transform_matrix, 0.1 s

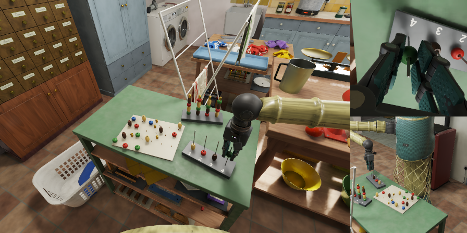R 532 -218 121, 0 0 -100, 54 84 0, 20. Base. Head 0 43. Camera 134 -1 680, 74 0 -68, 0 -100 0
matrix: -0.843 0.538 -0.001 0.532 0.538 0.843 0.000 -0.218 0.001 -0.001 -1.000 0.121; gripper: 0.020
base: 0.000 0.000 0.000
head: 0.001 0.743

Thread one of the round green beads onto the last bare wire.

matrix: -0.841 0.540 -0.001 0.531 0.540 0.841 -0.001 -0.218 0.000 -0.001 -1.000 0.087; gripper: 0.017
